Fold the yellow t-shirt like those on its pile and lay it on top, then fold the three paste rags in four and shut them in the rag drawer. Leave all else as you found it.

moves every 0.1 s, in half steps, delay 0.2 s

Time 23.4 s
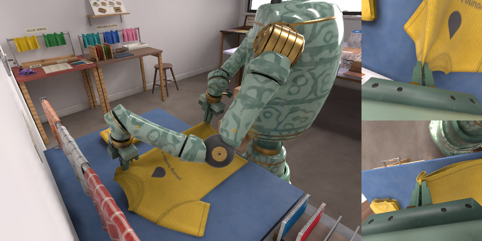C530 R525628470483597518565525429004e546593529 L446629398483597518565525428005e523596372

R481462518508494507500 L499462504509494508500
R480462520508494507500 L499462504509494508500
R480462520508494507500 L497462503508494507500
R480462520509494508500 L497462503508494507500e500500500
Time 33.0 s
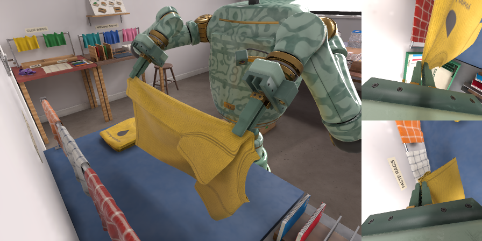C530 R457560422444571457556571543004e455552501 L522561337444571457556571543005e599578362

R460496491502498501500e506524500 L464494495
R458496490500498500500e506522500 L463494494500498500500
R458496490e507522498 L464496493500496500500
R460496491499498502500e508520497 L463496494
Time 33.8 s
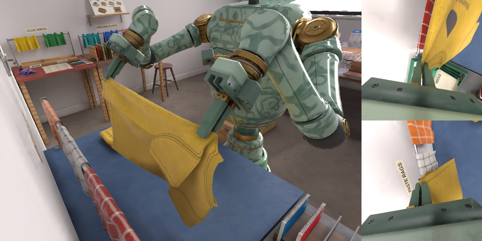C530 R439559417445571456556570544004e459563498 L506560334445571456555570545005e582576364

R450508491500500503500e517526480 L450506491
R451510492e518524479 L453508491
R461512496e520524480 L461510493
R476514500e520524486 L473512498
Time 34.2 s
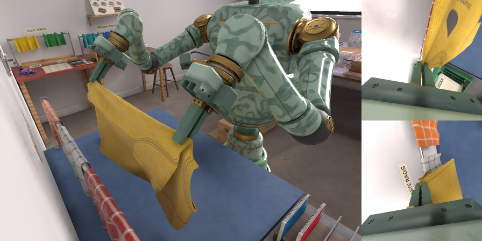C530 R428561415445571456555570545004e462568494 L495561332445571456555570545005e574574366

R495516509e519528493 L493516508
R511518515e518532500 L511520515
R525524519e520538507 L526522522
R533526523e522540511 L533526526
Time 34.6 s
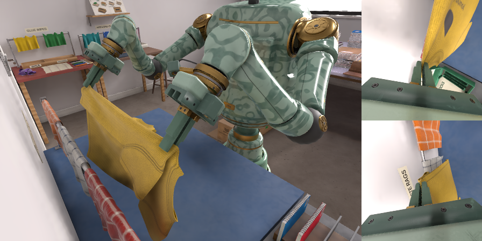C530 R425564416445570455555571544004e467575492 L493565333445571456555571544005e574576367

R533528526e525540511 L534528525
R531528525e525538511 L533528523
R530528523e519532514 L528528522
R528528522501500498500 L527530521
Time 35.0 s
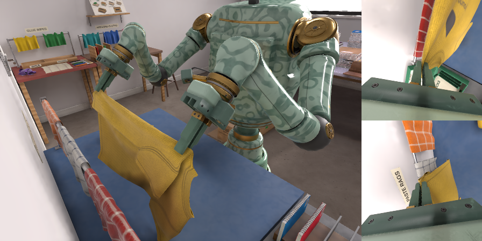C530 R433571422445570455555571544004e472584495 L501572339445570455555571544005e582582369

R527530521 L527530521501500498500
R524530521 L527528521
R526530522 L527528521
R526528522 L527528521
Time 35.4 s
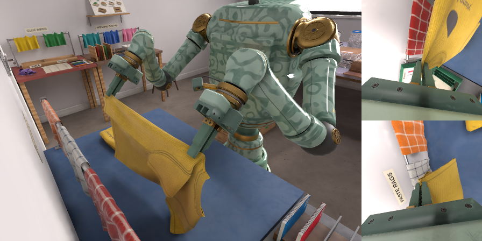C530 R438577426445571455555571544004e476590500 L506578343445571456555571544005e589588371

R525528519503500500500 L526530522
R525530519 L524530521
R525530519e515520529 L525530519501500498500
R527530521e516518530 L525530519
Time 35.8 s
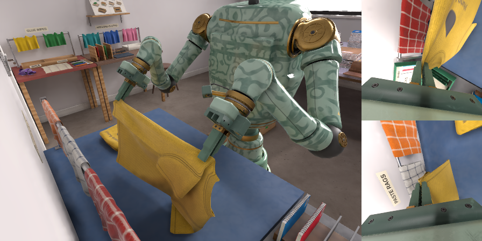C530 R445585431445571456555570545004e480596506 L512585348445571456555571545005e596593374

R526530522 L524530521e527524526
R524530521 L526530522e520532538
R524530521501500498500 L524530521e522528535
R524530521 L525530519e524526537
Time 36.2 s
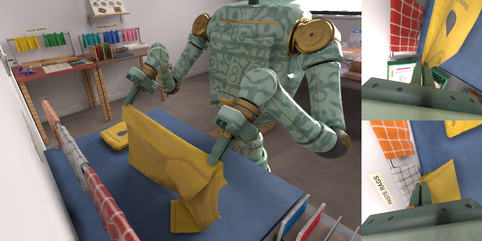C530 R450591435445571456555570545004e485601512 L517592352445571456555570545005e603598380

R525530519 L525530519e521528542
R527530521 L527530521e525522538
R526530522 L527530521501498498500e535512527
R527532521501500498500 L525532519
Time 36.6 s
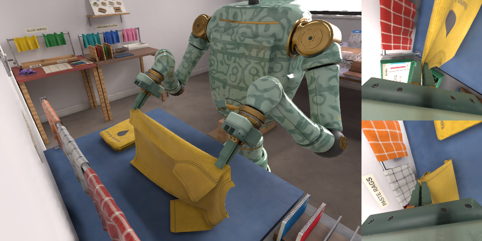C530 R456598440446572456556570545004e491605518 L523599357445572457555570545005e609604388

R525530519 L525530519500500497500
R525530519503500500500 L527530521
R524530521 L524530521501500498500
R526532522501500498500 L524530521
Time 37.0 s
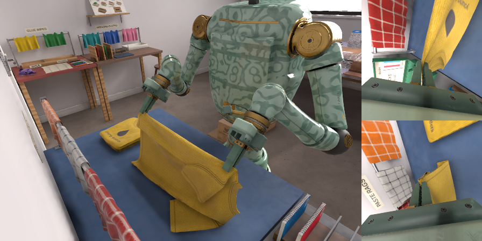C530 R461604444446572457556569546004e499608525 L528605361446572456556569545005e618605393

R527532521 L527530521
R527530521e529506533 L527530521501500498500
R527530521501500498500e528504535 L525532519
R524532521e532502533 L524530521
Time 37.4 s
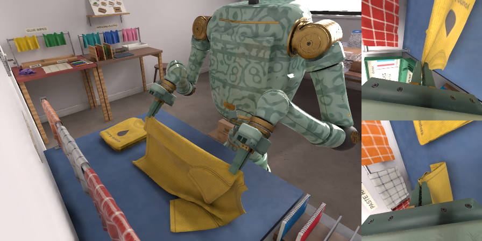C530 R467611449447573457557568546004e506611532 L534612366447573457557568546005e626605398

R524530521 L526530522
R527530521503500500500 L527530521501500498500
R527532521 L525530519e538488514
R523530520 L522530517
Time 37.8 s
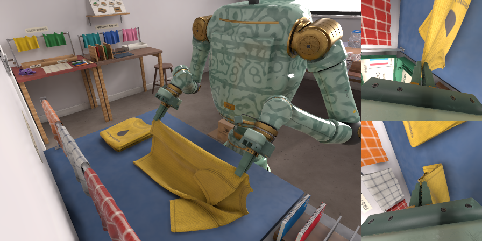C530 R472618453447574458557567546004e514611539 L540619370447574458557568547005e635604404

R514516512 L514518512
R505504504
hold
hold
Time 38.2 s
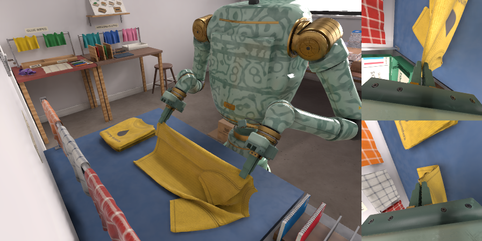C530 R476622456447574458558567546004e518611544 L543623373447574458557567547005e640602406

hold
hold
hold
hold
hold
